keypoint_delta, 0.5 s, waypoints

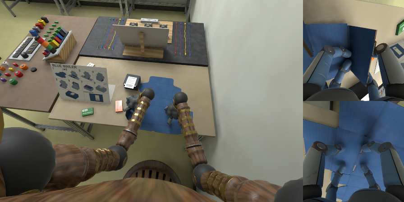R 171 999 430, 0 100 0, -80 0 61, 74, tips 0 -47 179, 47 0 179, 0 47 179, -47 0 179. L -169 992 505, -53 84 8, -70 -38 -61, 31, tips 0 29 174, 22 0 172, 0 -22 172, -24 0 173. Base. Camera 1020, 0 87 50, 100 0 0

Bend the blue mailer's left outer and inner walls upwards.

R502512497505499498497500502t500501500i505495501m501501501r496499501 L507503499503498513477487492t500490497i491500497m500509496r510499496 B500500500
